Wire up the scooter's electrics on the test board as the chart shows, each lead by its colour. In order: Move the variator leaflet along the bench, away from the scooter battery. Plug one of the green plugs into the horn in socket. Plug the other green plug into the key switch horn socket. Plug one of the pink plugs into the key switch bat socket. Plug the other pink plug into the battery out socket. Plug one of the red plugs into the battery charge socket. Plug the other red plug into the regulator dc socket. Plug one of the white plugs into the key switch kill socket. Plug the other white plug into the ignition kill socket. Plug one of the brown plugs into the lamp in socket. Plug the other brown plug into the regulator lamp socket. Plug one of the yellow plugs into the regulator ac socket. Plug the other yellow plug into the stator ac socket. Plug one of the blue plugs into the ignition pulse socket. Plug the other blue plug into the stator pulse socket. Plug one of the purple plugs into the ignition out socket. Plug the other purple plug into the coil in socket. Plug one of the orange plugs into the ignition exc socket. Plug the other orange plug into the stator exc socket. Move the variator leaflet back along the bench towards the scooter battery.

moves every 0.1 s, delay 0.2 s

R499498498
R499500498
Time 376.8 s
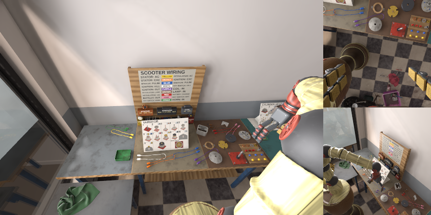C540 R632627346500600500596500528132e560538273

R499504498e501506501
R499510498e501512501
R499516498e501519501
R499520499e501522502
R499525499e502524502
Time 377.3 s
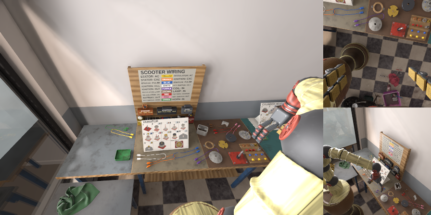C540 R632628346500600500596500528132e560538273

R499526499e502524502
R499523498e501523501
R499520498e501523501
R499520498e501523501
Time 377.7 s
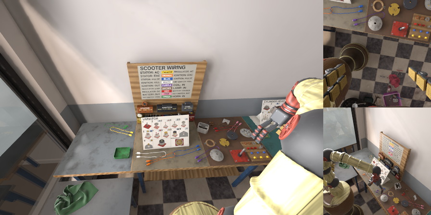C540 R632629346500600500596500528132e561539273

R499521498e501523501
R499522498e501523501
R499520498e501523501
R499521498e501523501
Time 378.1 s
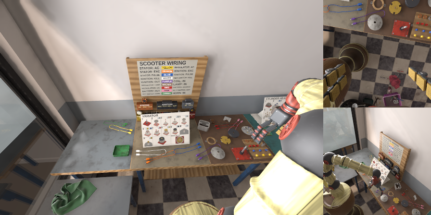C540 R632629346500600500596500528132e561538273

R499521499e501523501
R499522499e501523502
R499519499e501523501
R500520498e501523501
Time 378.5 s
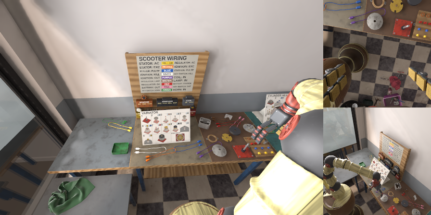C540 R632629346500600500596500528132e561538273

R499521498e501523501
R499522498e501523501
R499520499e501522501
R499518499e501522501
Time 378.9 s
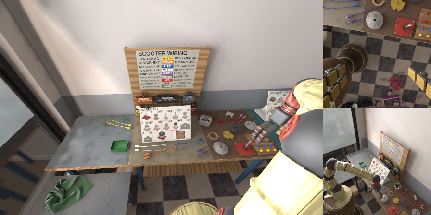C540 R632629346500600500596500528132e561539273

R499517498e501522501
R499515498e500522500
R500511498e500517500
Re501510501
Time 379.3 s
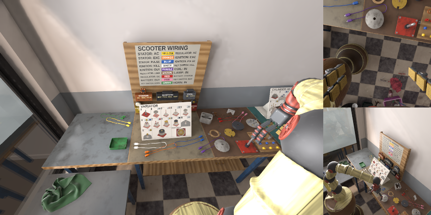C540 R632628346500600500596500528132e561539273

hold
R499499499
hold
hold
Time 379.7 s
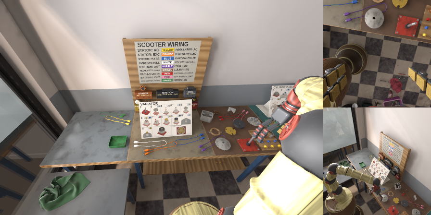C540 R632627346500600500596500528132e560538273

hold
B501500500
B506501500
B513503500
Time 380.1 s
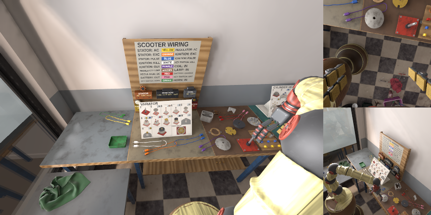C540 R632627346500600500596500528132e560538273

B521505500
B529507500
B536508500
B542510500
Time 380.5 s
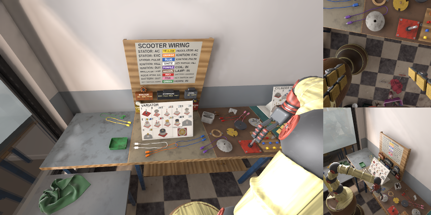C540 R632627347500600500596500528132e560538274

B546511500
B548511500
B550511500
B550511500
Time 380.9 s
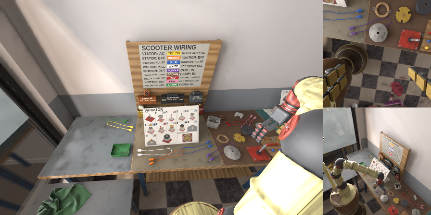C540 R632627347500600500596500528132e562538271

B548511500
B545511500
B541510500
B535508500
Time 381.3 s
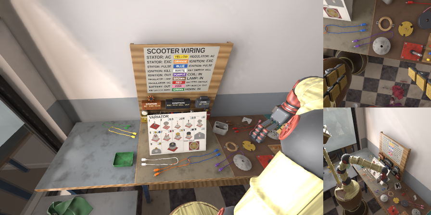C540 R632627346500600500596500528132e561538272

B528506500
B520504500
B512503500
hold
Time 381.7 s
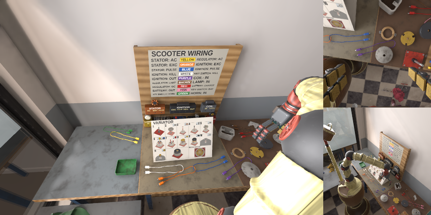C541 R633627345500600500596500528132e561538272

hold
hold
hold
hold
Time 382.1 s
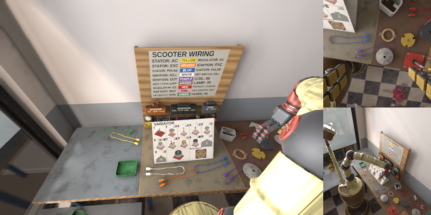C540 R632627346500600500596500528132e560538273

R495498501499502499500
R492497502498504499492
R486497505496507498500
R480497508495510497484
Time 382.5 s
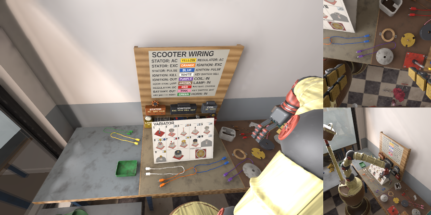C540 R631627347501600499597499525132e560538273

R474497512493514497500
R470496513491516497479
R469496514490517497500
R469496514490517497486
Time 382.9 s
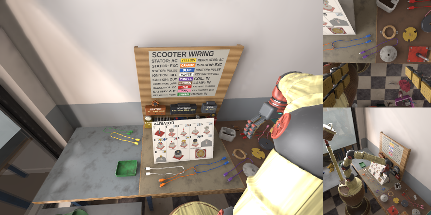C540 R622626352504599489600497508114e559538277

R469495514491518498500
R468496514491518499488
R468496514490518500500
R468497514490517501488
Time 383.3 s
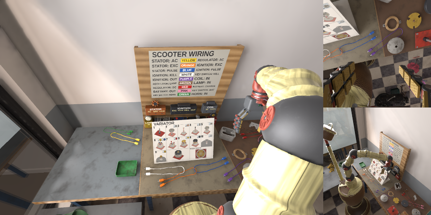C540 R610625357504597475598492484097e559539284

R468496515490518501500
R468495514490518502487
R468495514490518502500
R468496514491518503487
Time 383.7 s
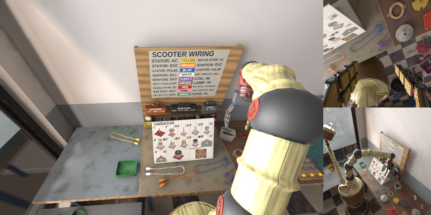C540 R597624363495592461592489462081e560543295

R467496514491518503500
R468496514491518504488
R468496515491519505500
R468496515491519505488
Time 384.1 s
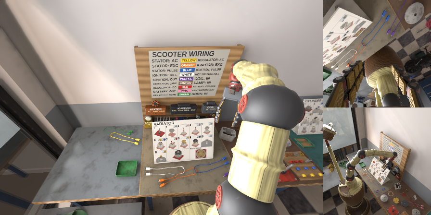C540 R584623370482586453580485442065e562547305

R467496515492519506500
R467496514492519506489
R468498515492519507500
R468501517493519507495
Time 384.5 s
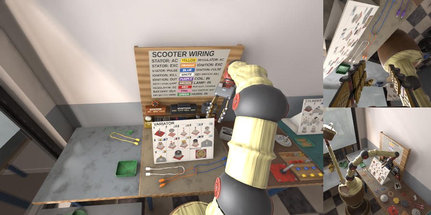C541 R571622376463578450564482425049e563552312

R468506520494519507500
R468511523494519507500
R468516525494519508500
R468520527495519509500
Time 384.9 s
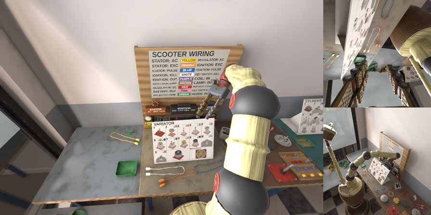C541 R557625385443568455543478412045e565556318

R468522528496520509500
R469522528496520508500
R472519525497518507500
R476516521498515506500
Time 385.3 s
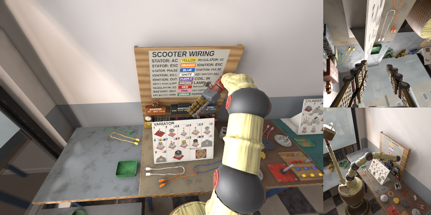C541 R546633395427559465525475406045e566561323

R482512515499511505500
R489507510500508503500
R495503504
R498499500501502501500
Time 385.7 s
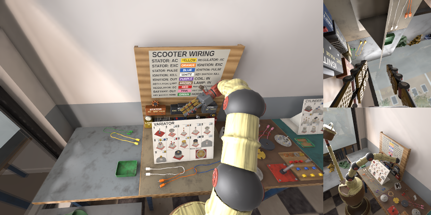C541 R539638403418553476511473404045e566564325

hold
hold
hold
hold
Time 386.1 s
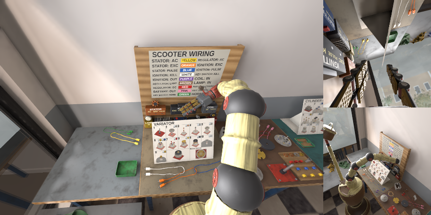C541 R538639403418552477510474404045e566563325

hold
R499498498
R498497497
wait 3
R500504495497500499500
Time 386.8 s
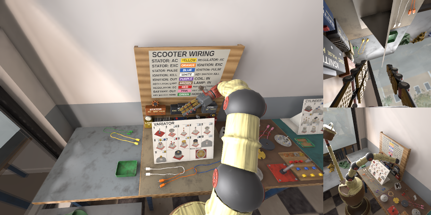C541 R538638402418552477510474404045e566563325

R500510491494500499500
R500517487491500499500
R501520485490500499500
R501521483489500499500
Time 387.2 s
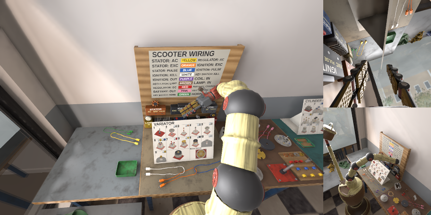C541 R538642400418551474510467406045e566564326

R501520483489500499500
R500518485490500499500
R500514488492500499500
R499507493
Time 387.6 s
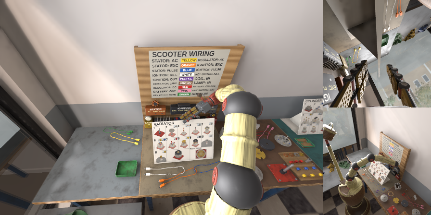C541 R539651394419548466509453412045e567568329

R499502496
hold
R500498498500500500460
R500498499500500500460
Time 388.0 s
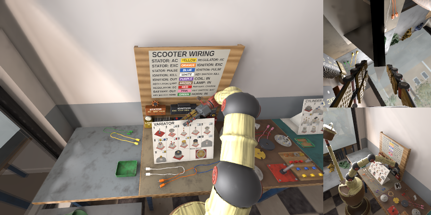C541 R539653392419547465509450414045e568569330

R499498499500500500460
hold
R499498498500500500460
hold
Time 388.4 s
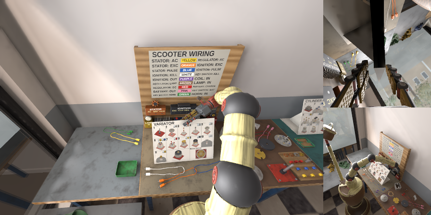C541 R539653393419547464509450414034e567569330

hold
hold
hold
hold
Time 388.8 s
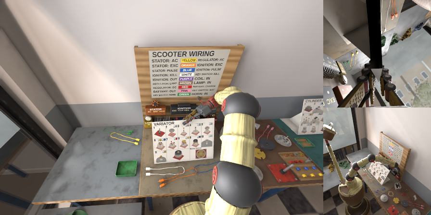C541 R539653393419547464509450414003e568569330

hold
hold
hold
hold
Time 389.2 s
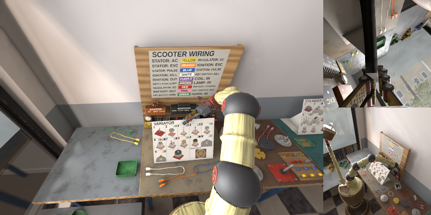C541 R539653393419546464509450414002e568569330

hold
hold
R499495499
R499491499
R499483499
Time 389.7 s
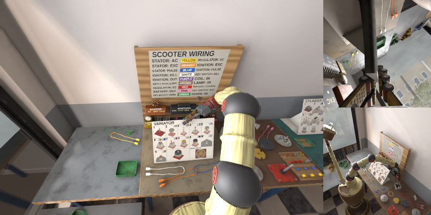C541 R539653393419547464509450414002e568569330

R499476498
R499470498
R498468498
R492470497
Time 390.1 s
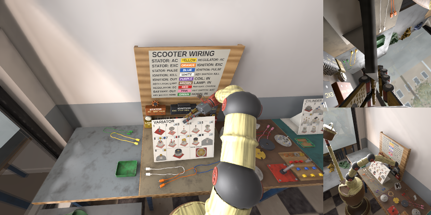C541 R539647392419547465509450414002e567566327

R483475495
R470484491
R460490489
R452495487
